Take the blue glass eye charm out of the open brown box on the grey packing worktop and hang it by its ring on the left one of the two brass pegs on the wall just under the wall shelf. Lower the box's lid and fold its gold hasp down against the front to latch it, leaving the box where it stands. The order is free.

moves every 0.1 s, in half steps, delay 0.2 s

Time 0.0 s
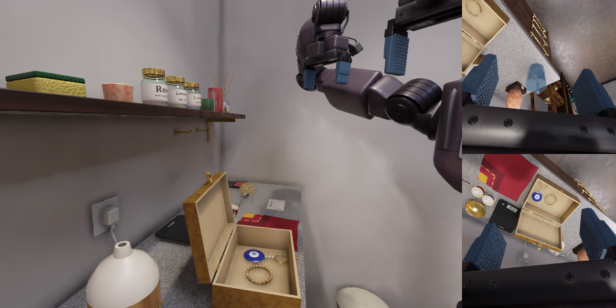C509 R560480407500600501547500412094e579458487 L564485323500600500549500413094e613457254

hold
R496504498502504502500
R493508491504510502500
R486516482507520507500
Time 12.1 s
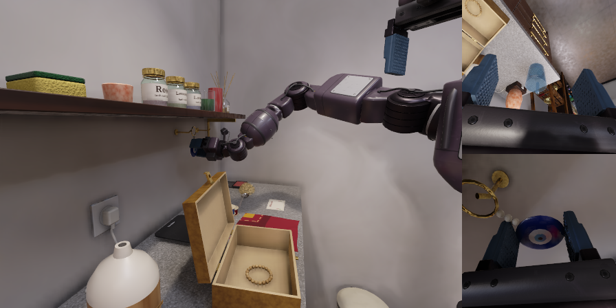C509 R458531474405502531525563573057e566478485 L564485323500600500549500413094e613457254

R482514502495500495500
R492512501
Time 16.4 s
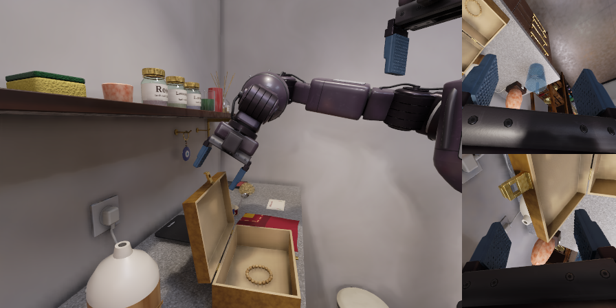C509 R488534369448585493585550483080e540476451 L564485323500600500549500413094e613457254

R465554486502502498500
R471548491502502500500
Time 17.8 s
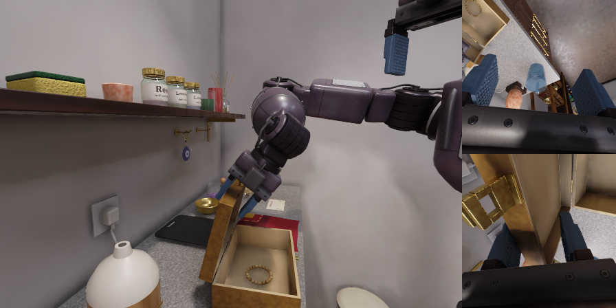C509 R498548362439579509578561484049e535482438 L564485323500600500549500413094e613457254

R562532489504502515500e490522463
R556540488504502515500e489526456 Le500500500
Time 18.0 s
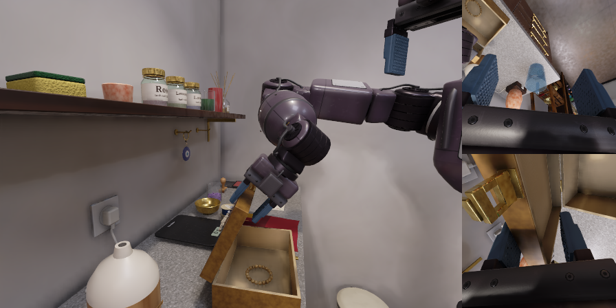C509 R505550360436576511575565485049e534483435 L564485323500600500549500413094e613457254

R547548491504502515500
R541558493505500513500
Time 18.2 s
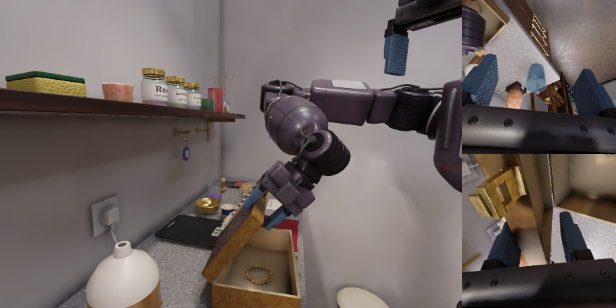C509 R512553359432573513571569486049e533486432 L564485323500600500549500413094e613457254

R531554492501500510500
R529558495501500506500
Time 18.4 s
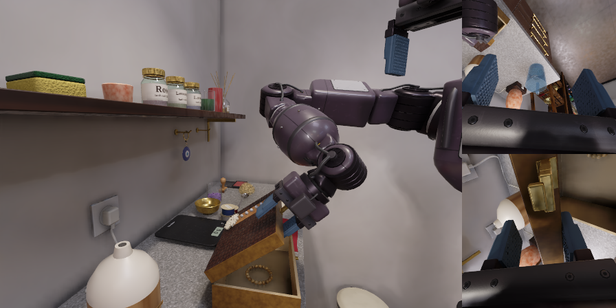C509 R518558358429569515567573487049e531490427 L564486323500600500549500413094e613458254

R523552497502500504500
R517546496
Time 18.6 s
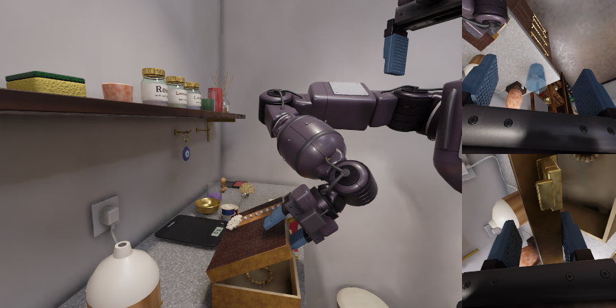C509 R521564357426566515564575487049e531495423 L563485323500600500549500413094e613457254

R516534498500500502500
R516522498e500512484
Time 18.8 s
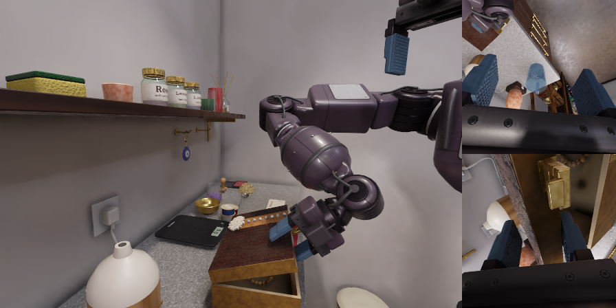C509 R524569357425564515563577487049e531499420 L564485323500600500549500413094e613457254

R516516498e499508488
R517514496
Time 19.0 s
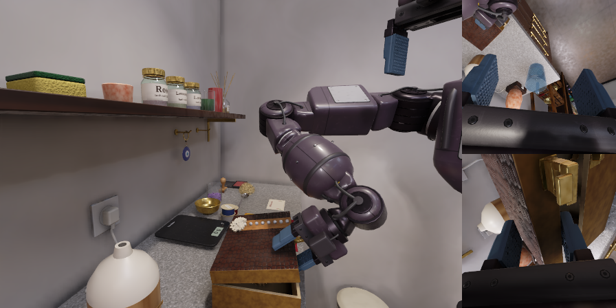C509 R525573356425564515563577487049e531503419 L564485323500600500549500413094e613457254

R517516496
R516516498
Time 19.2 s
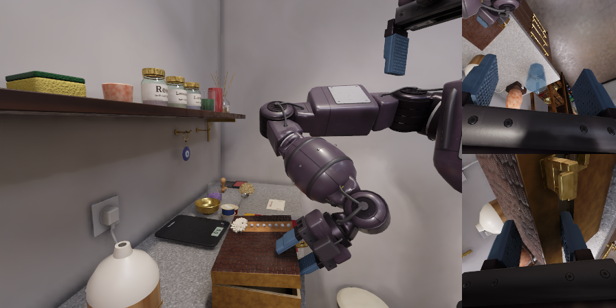C509 R527575356424564515562577487049e531503417 L564485323500600500549500413094e613457254

R518512498500500498500
R522502499500500496500
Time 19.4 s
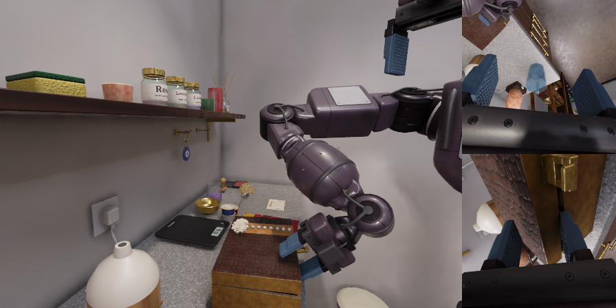C509 R528577356424564515562577487049e531505416 L564485323500600500549500413094e613457254

R528486505499500492500
R533472514499502488500
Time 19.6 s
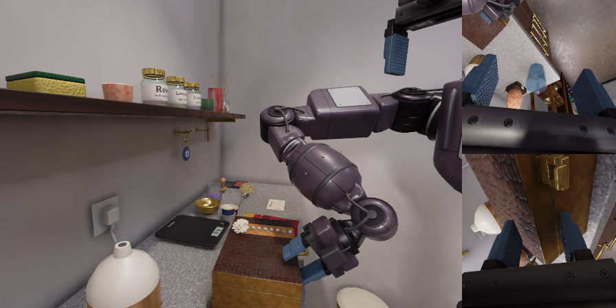C509 R530578356425564515563577487049e531507415 L564485323500600500549500413094e613457254

R537468526502504484500
R540472539504506480500
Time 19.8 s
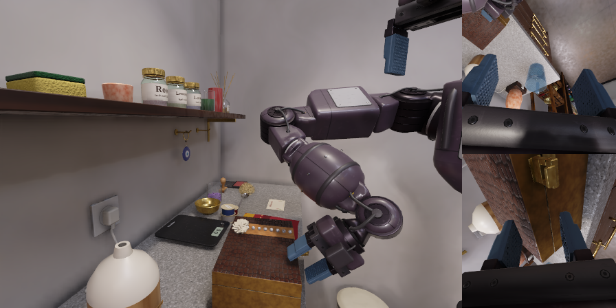C509 R533577356426566515565575487049e531506416 L564485323500600500549500413094e613457254

R540480551507508479500e502480538
R538486555506510481500e504484537
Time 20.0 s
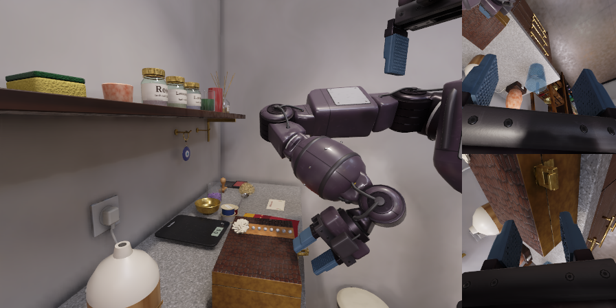C509 R537574358430570516569571487049e531504418 L564485323500600500549500413094e613457254

R529492544504508484500e504490533
R519496528503506488500e503496523
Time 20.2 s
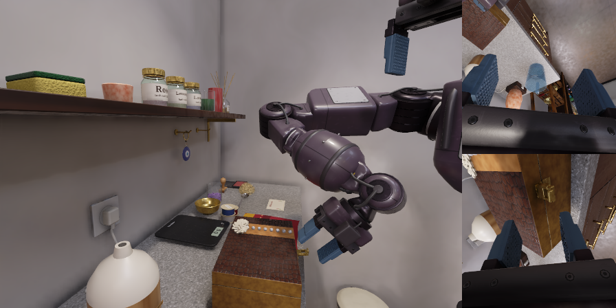C509 R542571364437575520574566486049e531502423 L564485323500600500549500413094e613457254

R509498513e501496510
hold
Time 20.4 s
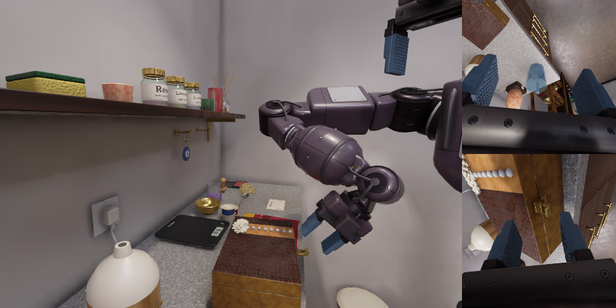C509 R545570368442578523577562485049e531501426 L564485323500600500549500413094e613457254

hold
hold
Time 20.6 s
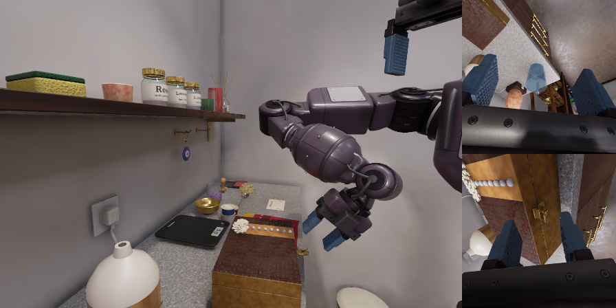C509 R546570370444579524578560484049e532501428 L564485323500600500549500413094e613457254

R498502502500500500460
R496506502500500500460
R493510505500500498460
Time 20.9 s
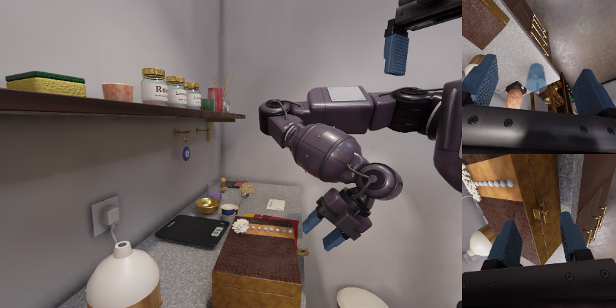C509 R546570370444579524578560484049e532501428 L564485323500600500549500413094e613457254

R491510505
R489512507498500500461
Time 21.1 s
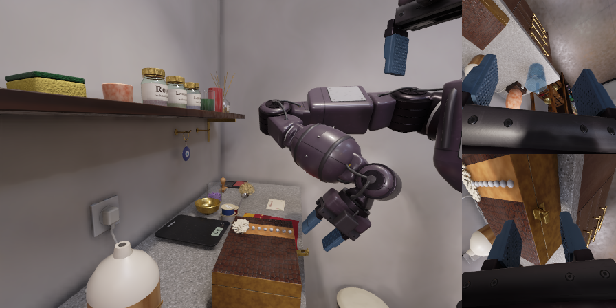C509 R546570370444579524578560484049e532501428 L564485323500600500549500413094e613457254

R489514507
R489516507
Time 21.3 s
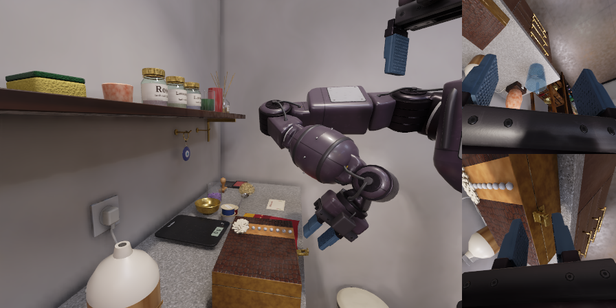C509 R545572371445580524579560484025e532501429 L564485323500600500549500413094e613457254

R491516505500500498500
R498518502
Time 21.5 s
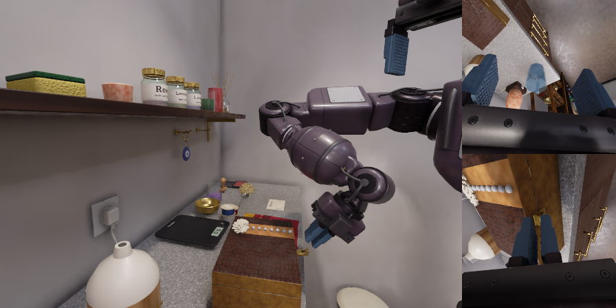C509 R544573372445580524579559484009e532502430 L564485323500600500549500413094e613457254

R502522500
R504524500
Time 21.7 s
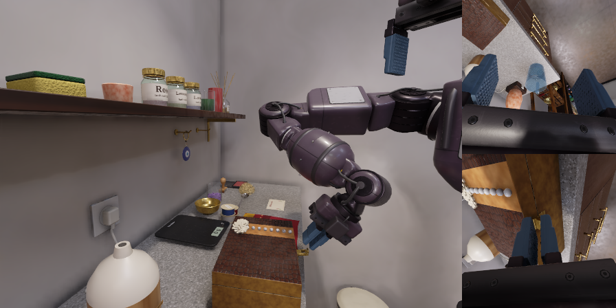C509 R543575372445580524579559484009e532502431 L564485323500600500549500413094e613457254

R502528500498500498500
R498528502
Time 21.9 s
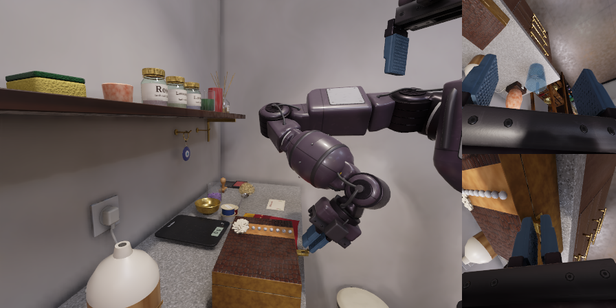C509 R543577372445580523579559484009e532504431 L564485323500600500549500413094e613457254

R494528501
R492524503
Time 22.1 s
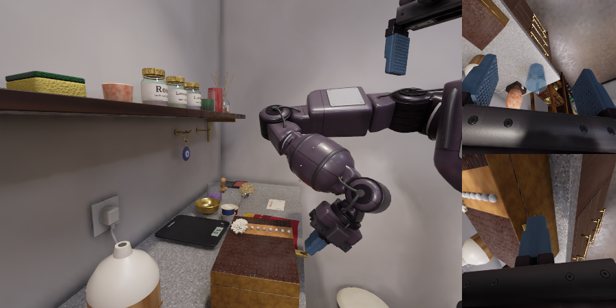C509 R544579372445581523580558484000e533505431 L564485323500600500549500413094e613457254

R490520503
R487518505502500498500
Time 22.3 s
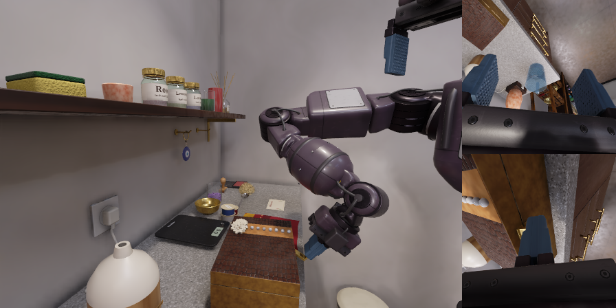C509 R543582372446581523580558483000e533507431 L564485323500600500549500413094e613457254

R485514504
R487510505500500498500
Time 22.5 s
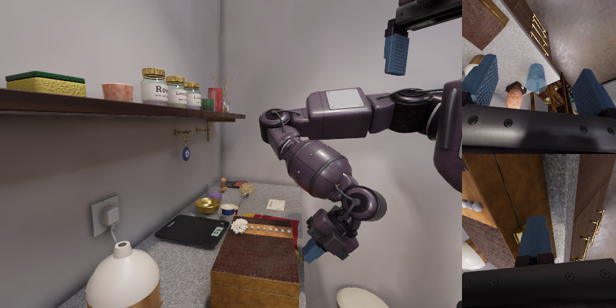C509 R542584372446581522580558483000e533508431 L564485323500600500549500413094e613457254

R488508503
hold
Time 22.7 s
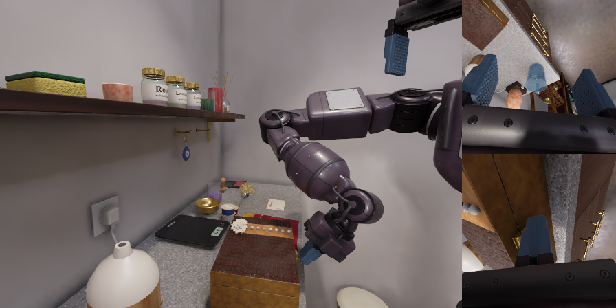C509 R541585373446581523580558484000e533508431 L564485323500600500549500413094e613457254

R500502502
R510500499
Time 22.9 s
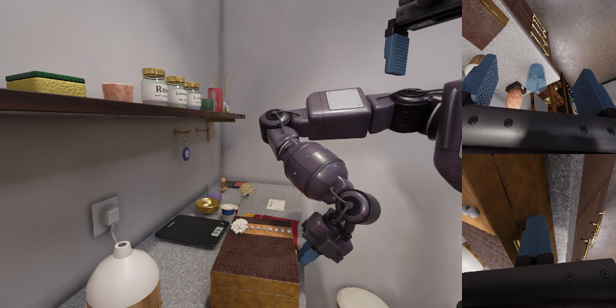C509 R540586373446581523580557484000e533508432 L564485323500600500549500413094e613457254

R518496498500502498500
R521494496
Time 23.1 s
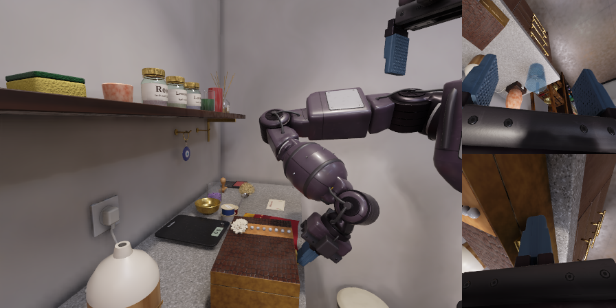C509 R539586373446581523580558484000e533508432 L564485323500600500549500413094e613457254

R517496496
R510498497e497496490
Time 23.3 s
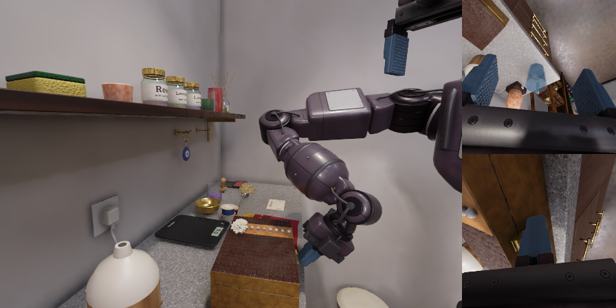C509 R541586373447582523580557484000e533509431 L564485323500600500549500413094e613457254

hold
hold
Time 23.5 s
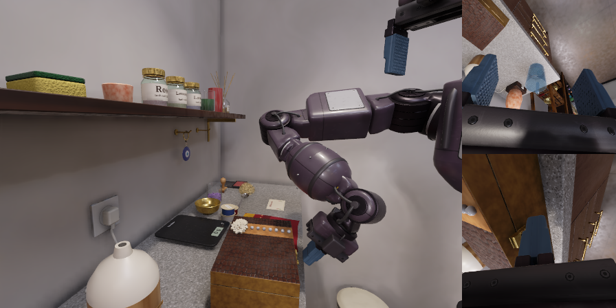C509 R543585373447582523580557483000e533509431 L564485323500600500549500413094e613457254

hold
R504490496500500500540
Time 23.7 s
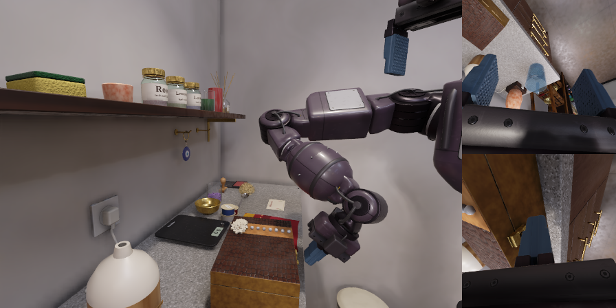C509 R544585372447582523581557483000e533508430 L564485323500600500549500413094e613457254

R511478493500500498540
R516458488502500498540
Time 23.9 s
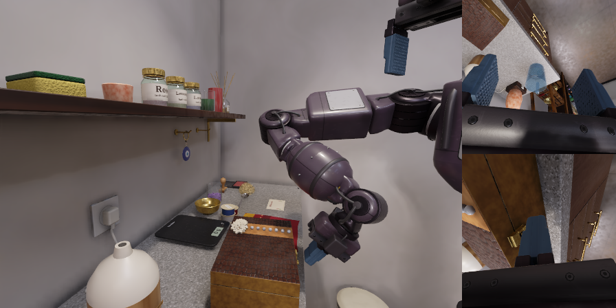C509 R544585372447582523581557483000e533508430 L564485323500600500549500413094e613457254

R518440482502500498540
R513428477500502498540
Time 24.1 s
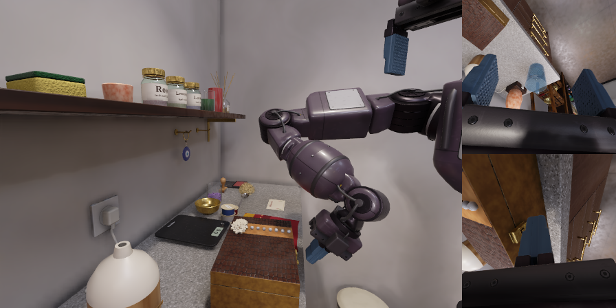C509 R545583372448582523581556483000e532508429 L564485323500600500549500413094e613457254

R507426477500502498540
R500442482502502498540
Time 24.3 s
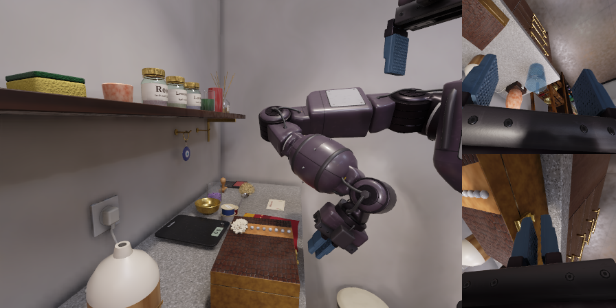C509 R547577370448582524581556484016e532505428 L564485323500600500549500413094e613457254

R499462490502500498540
R498482496500500500534
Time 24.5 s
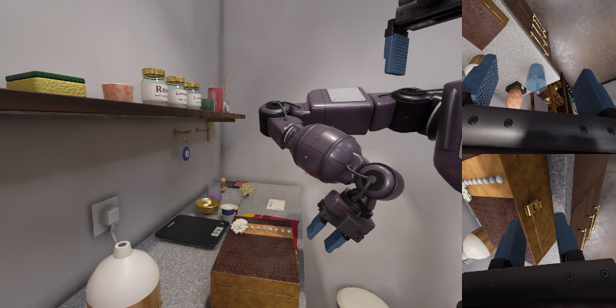C509 R547569367449582524581556483045e531501427 L564485323500600500549500413094e613457254

R500494498
hold
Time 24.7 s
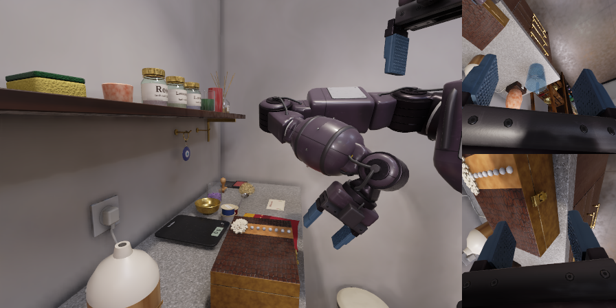C509 R547565366449583525582555483074e531498426 L564485323500600500549500413094e613457254

hold
hold
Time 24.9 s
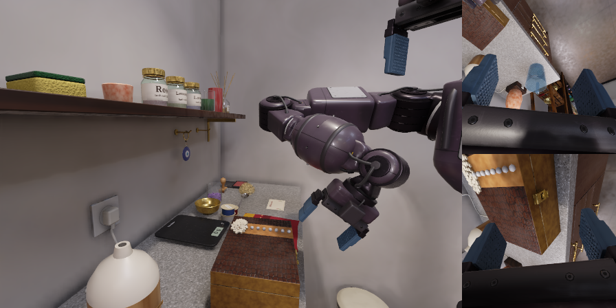C509 R547564366449583525582555483094e531498426 L564485323500600500549500413094e613457254

hold
hold
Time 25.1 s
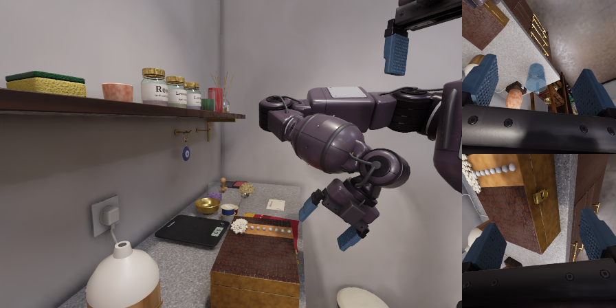C509 R547564366449583525582555483094e531498426 L564485323500600500549500413094e613457254

hold
hold
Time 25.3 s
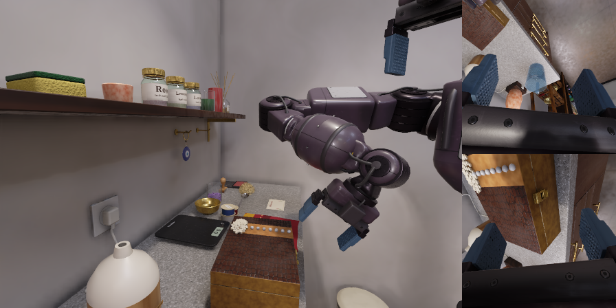C509 R547564366449583525582555483094e531498426 L564485323500600500549500413094e613457254

hold
hold
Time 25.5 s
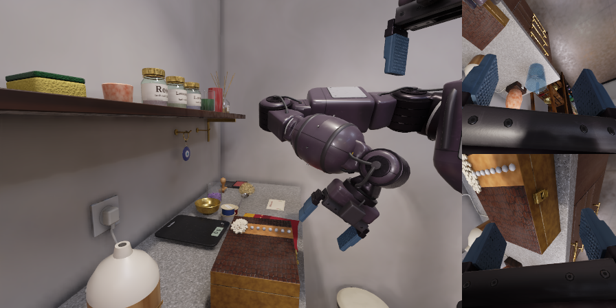C509 R547564366449583525582555483094e531498426 L564485323500600500549500413094e613457254

hold
hold
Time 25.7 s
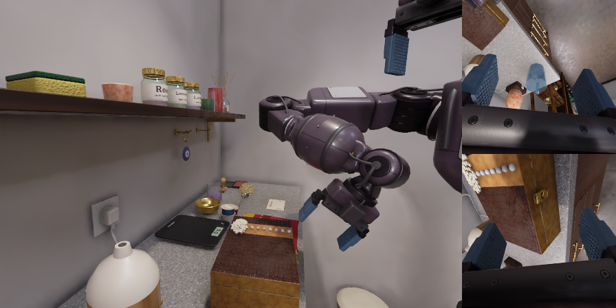C509 R547564366449583525582555483094e531498426 L564485323500600500549500413094e613457254

done
